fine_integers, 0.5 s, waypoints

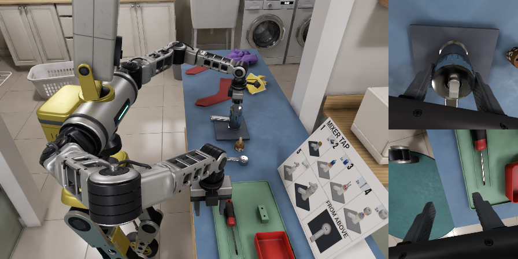R 406 -157 181, 1 0 -100, 97 25 1, 58. L 446 479 115, 0 0 -100, 4 -100 0, 58. Base. Camera 456 -671 882, -14 77 -62, 98 18 0
40616,-15691,18127,19234,24772,77,5826,44636,47947,11535,-31399,-586,17,5752,0,0,0

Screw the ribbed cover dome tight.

40636,-15689,18085,19346,24813,157,5826,44849,47886,11600,-26353,17097,-72,4755,-68,0,0
